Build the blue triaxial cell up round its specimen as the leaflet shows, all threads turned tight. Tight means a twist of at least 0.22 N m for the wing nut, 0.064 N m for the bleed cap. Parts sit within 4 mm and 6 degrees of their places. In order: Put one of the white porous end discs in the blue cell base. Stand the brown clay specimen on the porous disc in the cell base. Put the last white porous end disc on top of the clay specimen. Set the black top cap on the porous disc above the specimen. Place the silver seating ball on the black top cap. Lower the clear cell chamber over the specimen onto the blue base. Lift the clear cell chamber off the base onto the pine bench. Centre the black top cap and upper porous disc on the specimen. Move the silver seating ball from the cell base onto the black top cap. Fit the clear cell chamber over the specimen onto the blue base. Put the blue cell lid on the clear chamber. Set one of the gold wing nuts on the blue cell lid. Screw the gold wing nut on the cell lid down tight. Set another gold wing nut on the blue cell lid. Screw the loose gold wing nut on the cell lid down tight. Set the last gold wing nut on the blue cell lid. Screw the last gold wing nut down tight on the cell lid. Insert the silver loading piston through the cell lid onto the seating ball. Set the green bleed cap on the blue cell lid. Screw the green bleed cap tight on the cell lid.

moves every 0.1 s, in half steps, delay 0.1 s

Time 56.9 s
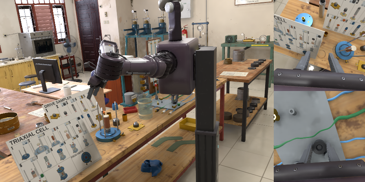C516 R568685765490599513580500560037e599561709 L431599572454587520539500592050e470544486

hold
R501498498
hold
R500494496
R497468494
R490442490502498501500e540486481
R471426477500496500500e539482478
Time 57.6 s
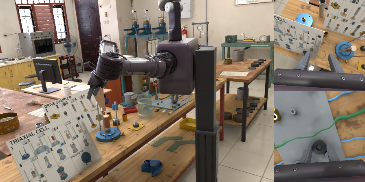C516 R567681765489598514580500560037e604560707 L431599572454587520539500592050e470543486

R451424464500494500500e532486483
R432430453500492500500e521494487
R421442448498490499500e506496497
R418448446498488499500e494502503
R422450443500490500500
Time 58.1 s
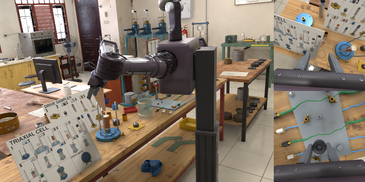C516 R551663754489598513575500566037e609558704 L431599571454587520539500592050e470544486

R422448443500490500500
R423448441500490500500
R421448441500490500500
R423448441498490499500
R424450440498490499500
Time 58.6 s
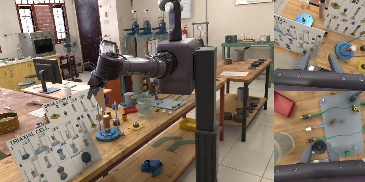C516 R529649738488598512569500573037e603558707 L431599572454587520539500592050e470544486

R423452437500488500500
R424458435499488502500
R423464433499490502500
R421474427500490500500
R421480427500488500500e414490523 Le498500504
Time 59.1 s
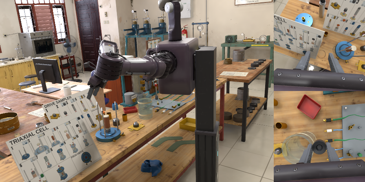C516 R508638721486598511561500579037e587558714 L431599572454587520539500592050e470544486

R422482425500488500500
R423480424500488500500
R428484419500488500500
R428482419499488502500e405472498
R429482418499488502500e398456490
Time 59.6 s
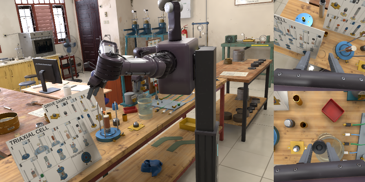C516 R486633700485599509551500586037e562553716 L431599571454587520539500592050e470544486

R431480419500488500500e397448480
R434482416500488500500e400448470
R436482417500490500500e403452460
R437480415499490502500e409458454
R437482415499488502500
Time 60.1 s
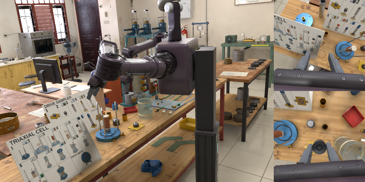C516 R467629677485599507542500591037e536539708 L430599571454587520539500592050e470544486

R438484413500488500500
R439484412498488499500e418486441
R440484410497488501500e427472433
R441486413499488502500e431476426
R443494412501488503500e432494424
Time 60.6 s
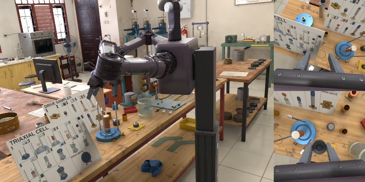C516 R449625653484599505531500595037e515534690 L430599571454587520539500592050e470544486

R444502415499488502500
R456508430500490500500
R470510451500494500500
R486504476
R498500495
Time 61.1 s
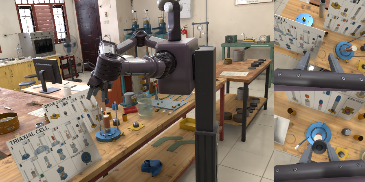C516 R436626634484599504523500597037e503536676 L430599571454587520539499592050e470543486

hold
hold
hold
hold
R504500502
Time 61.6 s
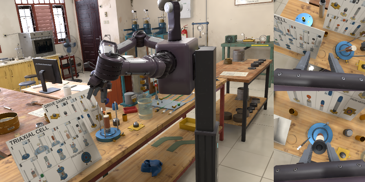C516 R436626634484599504523500597037e503536676 L430599571454587520539500592050e470544486

R505500503
hold
hold
hold
hold
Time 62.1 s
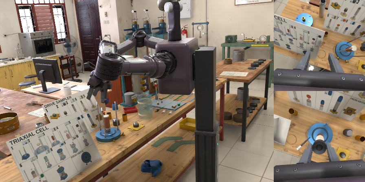C516 R437626634484599504523500597037e503536676 L430599571454587520539500592050e470544486

R504522502
R505548503
R504568502
R502574501
R504564502
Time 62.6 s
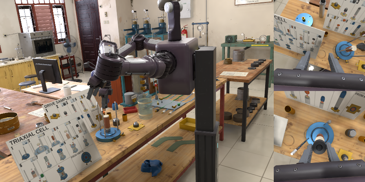C516 R437640634484599504523500597037e501543675 L430599571454587520539500592050e470544486

R504544500
R504530500
R504522502
R504516502
R502512501499500502513
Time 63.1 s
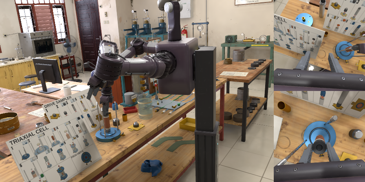C516 R437650634484599504523500597037e500549675 L430599571454587520539500592050e470544486

hold
hold
hold
hold
hold
R504470502
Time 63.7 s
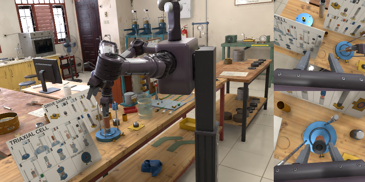C516 R437650634483599503523501597050e500549675 L430599571454587520539500592050e470544486

R504438502e505460498
R504410500e510446499
R506400506
R515408527502504501500
R528430549501508503500
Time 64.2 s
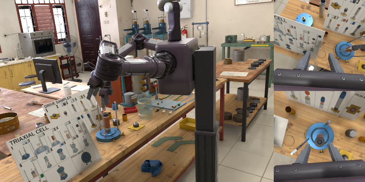C516 R437630635483598504524501597050e505536678 L430599571454587520539499592050e470544486

R537474573501512503500
R544512590501516503494
R547528597502516505500
R548530595502516505489
R549530593503516504500e555512553
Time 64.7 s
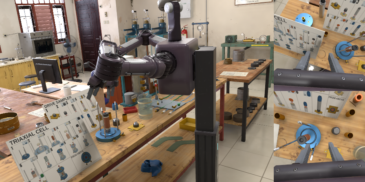C516 R448628657479598507536501593045e519537696 L430599571454587520539500592050e470544486

R549530593503516504495e558512548
R546528594503516506500e562516545
R548530595503516506495e564520542
R548530595503516504500
R548530595503516504497
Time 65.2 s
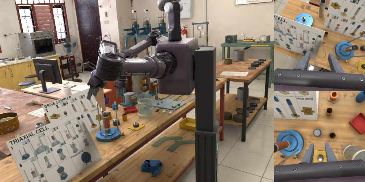C516 R460637683477596513550500587029e538541709 L431599571454587520539499592050e470544486

R547530592503516504500e569536531
R547530592504516505500e570538527
R548530595504518505500e565530520
R547528592504518505500e559528514
R547530592504516505500e560532510
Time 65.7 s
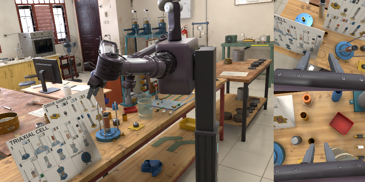C516 R473646710476595519563500577026e557550716 L431599571454587520539500592050e470544486

R548528595504516505500
R548530595505516503500
R547528592505516503500
R547528592504516505500
R547528592504516505500
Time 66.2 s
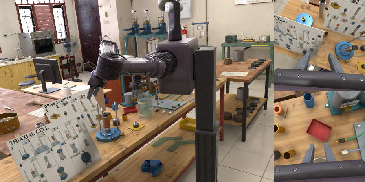C516 R486654736476593527574500567026e571556717 L431599571454587520539500592050e470544486

R549530593505516503500
R547528592505516503500
R548528591504518505500
R547530590504516505500
R547538590505516503500
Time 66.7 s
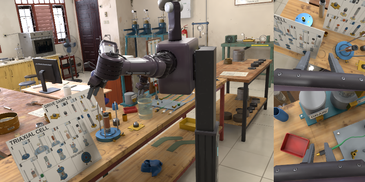C516 R499663762478591534584500554026e574559716 L431599572454587520539500592050e470544486

R542542580505514503500
R533540561504510502500e475530500
R522534539504508502500e475526500
R513518518e482512499
Re491502500
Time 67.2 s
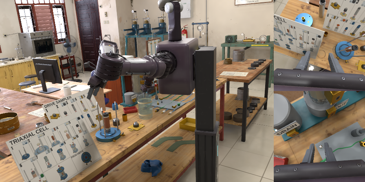C516 R508674780480590539589500545026e569564716 L431599572454587520539500592050e470544486

hold
hold
R501498498
hold
R499508497
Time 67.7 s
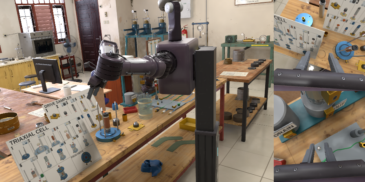C516 R508674780480590539589500545026e569564716 L431599572454587520539500592050e470544486

R498524495
R497536494
R497538496
R501532498501502498500
R502524496
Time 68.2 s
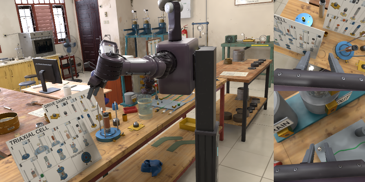C516 R507682780480590539589500545026e563569716 L431599572454587520539500592050e470544486

R500514496500500500500
hold
hold
R501496498500500500484
R501498498
hold
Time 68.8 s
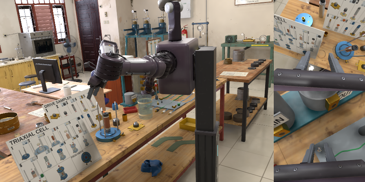C516 R507685780481590539590500545026e561571715 L431599572454587520539500592050e470544486

hold
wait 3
R502496496500500500497
hold
hold
hold
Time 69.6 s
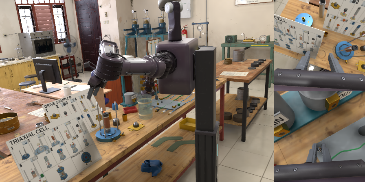C516 R507685780481590539589500545013e561571715 L431599572454587520539500592050e470544486

hold
hold
R499496497
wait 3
R499468493
R494440485502498501500
R485426465502492501500
R475430441500488500500
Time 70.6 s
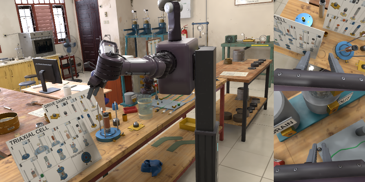C516 R505675776479590539588500547013e569565716 L431599572454587520539500592050e470544486

R465440423498484499500
R456454414498482499500
R455462411500482500500
R454464409500482500500
R457464408500482500500
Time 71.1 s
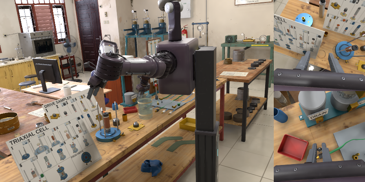C516 R493662754474590535579500561013e576560716 L431599572454587520539500592050e470544486

R455462407500482500500e488488505
R455464407500480500500e478488502
R455466407500480500500
R457470408498482499500
R455470407498482499500
